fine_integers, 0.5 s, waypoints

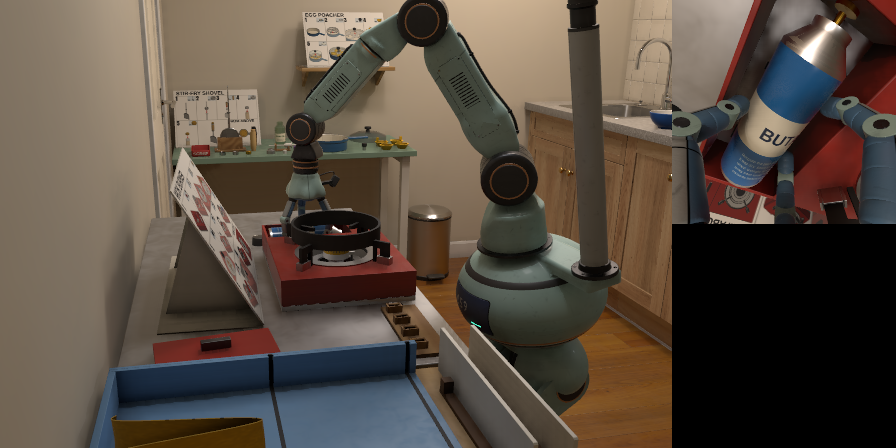R 362 -213 61, 1 0 -100, 11 99 0, 73, tips 0 -44 147, 37 25 148, -38 24 148. Base. Camera 763 1221 535, -30 -91 -29, -95 31 0
36243,-21308,6126,1697,31251,-3,7336,0,-4422,14701,3722,2465,14754,-3800,2445,14790,0,0,0

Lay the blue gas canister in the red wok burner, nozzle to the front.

36209,-21318,6173,1706,31250,-25,8175,0,-5010,14688,4164,2464,14755,-4192,2369,14720,-17,-15,0
